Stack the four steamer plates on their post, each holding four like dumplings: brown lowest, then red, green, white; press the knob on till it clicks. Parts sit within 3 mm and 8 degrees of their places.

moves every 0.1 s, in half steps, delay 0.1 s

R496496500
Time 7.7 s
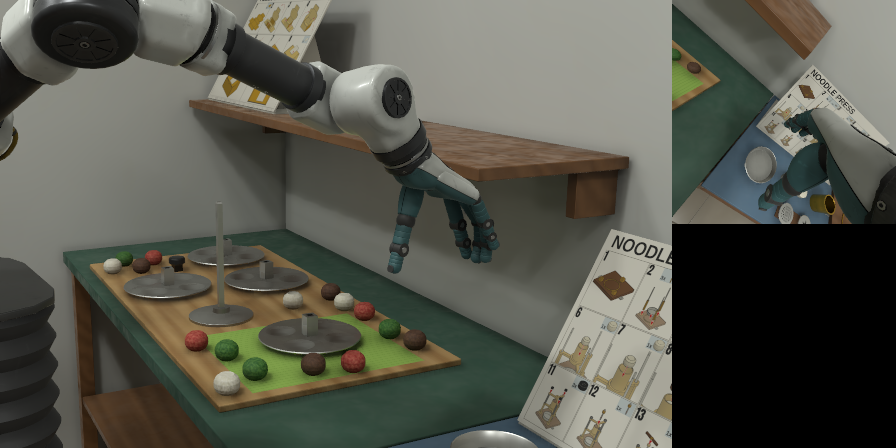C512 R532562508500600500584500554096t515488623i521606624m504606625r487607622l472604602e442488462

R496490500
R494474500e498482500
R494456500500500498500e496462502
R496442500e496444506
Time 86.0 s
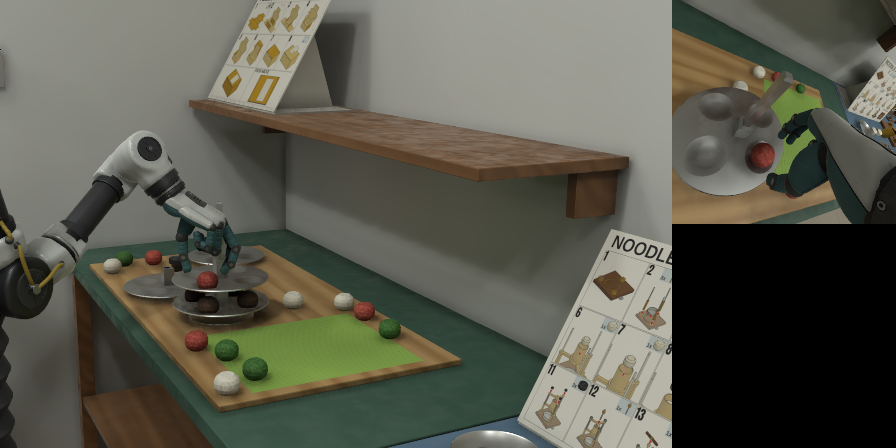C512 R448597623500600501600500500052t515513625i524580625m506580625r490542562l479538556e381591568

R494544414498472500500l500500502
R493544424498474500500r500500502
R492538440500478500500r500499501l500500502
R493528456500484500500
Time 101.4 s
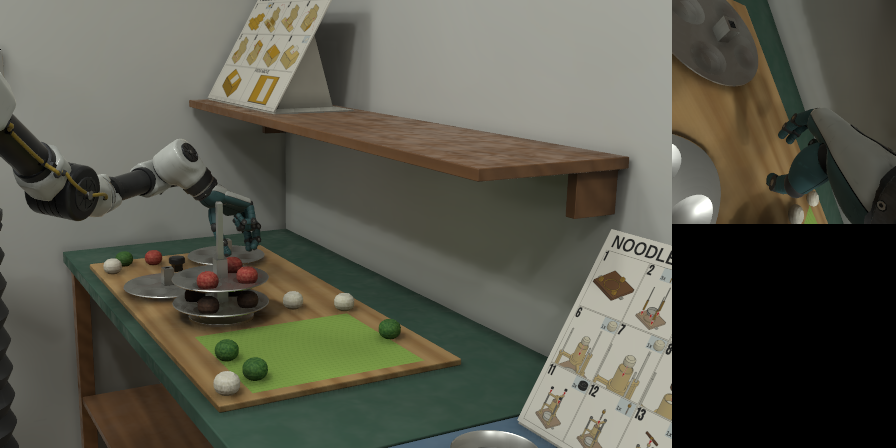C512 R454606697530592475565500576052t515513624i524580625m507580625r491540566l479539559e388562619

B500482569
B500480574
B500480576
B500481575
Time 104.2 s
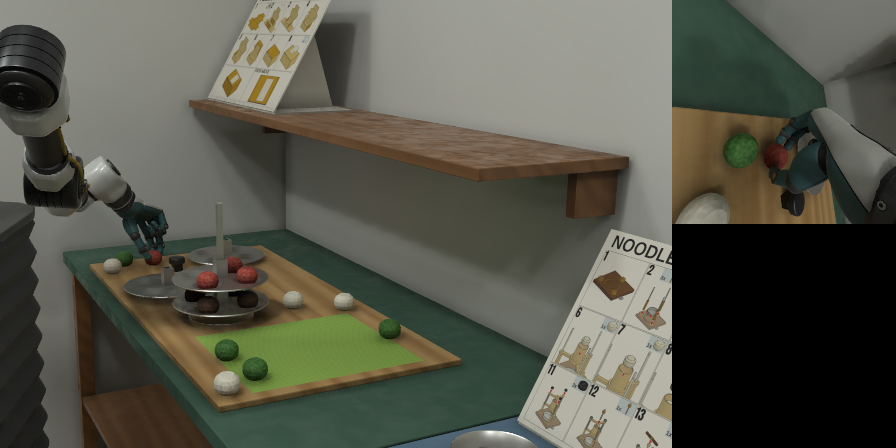C512 R402619735538592491524500597032t515522625i524569626m507567625r491540566l479539559e379562637

Rt501508498i499497499m500499499r499501499l500501499
R500494498r500500497l501500497
R500476498t501506499m500498499r500500497l501500497
R500454496i500496499m499497499r500500497
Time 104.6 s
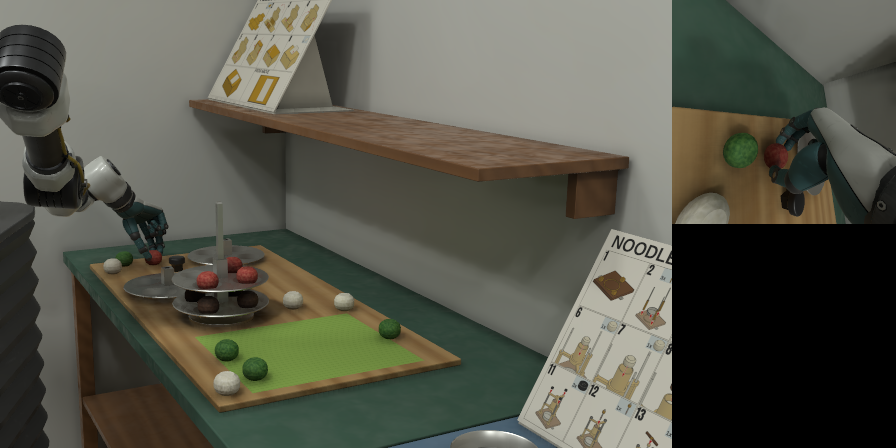C512 R402619735538592491524500597030t515524624i523569625m507568625r490540564l479539557e379561637

R503446484502502500500l500501498
R512450467500506500500r500501498
R523462446500508500500t500506499l500501498
R530466436500508500500t500507499i500496500r500501498
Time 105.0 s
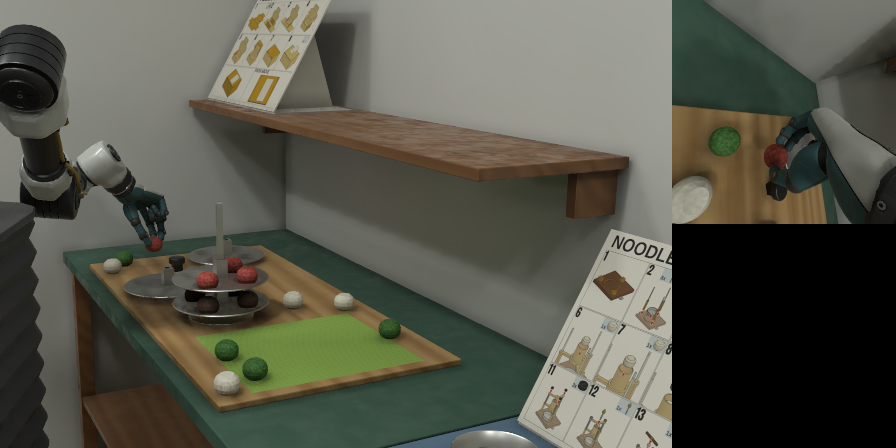C512 R404609731537592490526500597029t515523624i524568625m506567625r490541561l479540555e378566633

R535474422498508500500t500508499m500497500l500501498
R537474417498510498500i499496499m500497499r499501498
R540476409500512498500i499495499m500496499
R542476405500512500500r500501498l500500499
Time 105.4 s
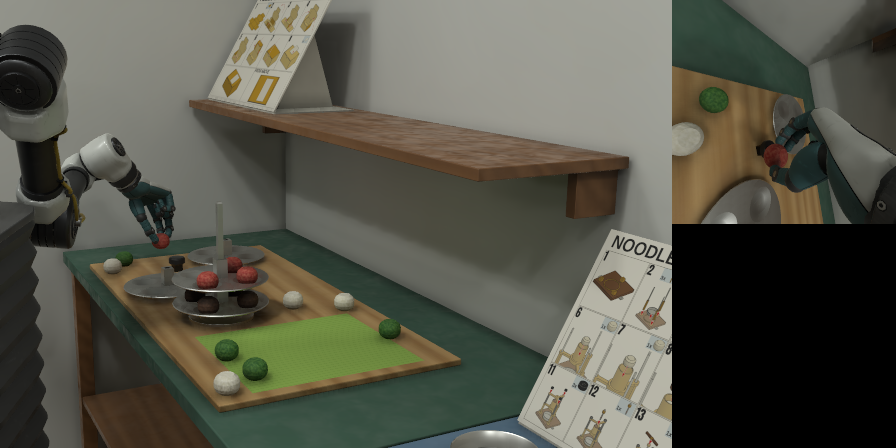C512 R411604715537592488532500595028t515524624i524567625m506566625r490542559l479541553e380576622

R544476401498512500500
R545476399498512500500
R544476401500512500500
R544476401500512500500
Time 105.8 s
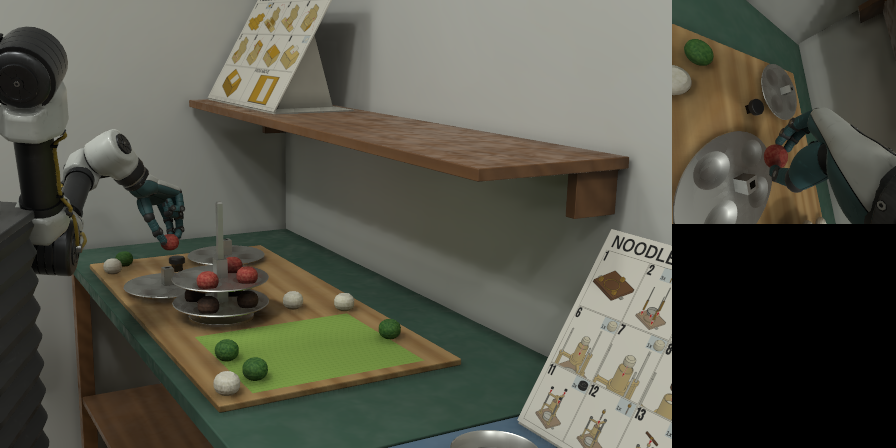C512 R420600694535593485540500592027t515524625i524567625m506566625r490542557l478541552e383584608

R542476401498512500500
R541476399498512498500
R541476399498512498500
R542476401500512498500
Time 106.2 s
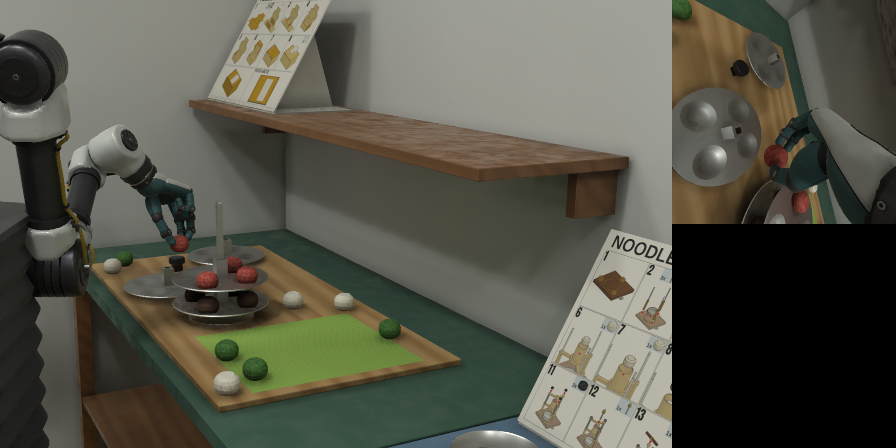C512 R428596673533593482547500588027t515524625i524567625m506565625r490542557l478541552e390590595

R542476401500512498500
R538476401498510500500
R530478416498510500500
R522482436498508498500
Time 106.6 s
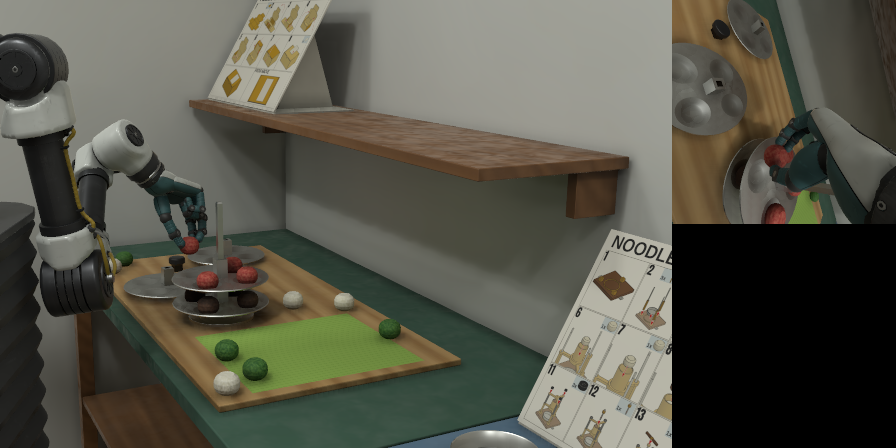C512 R436591653532593480553500585027t515524625i524567625m506565625r490542557l478541552e403591579

R512490465
Rt499507498
hold
hold
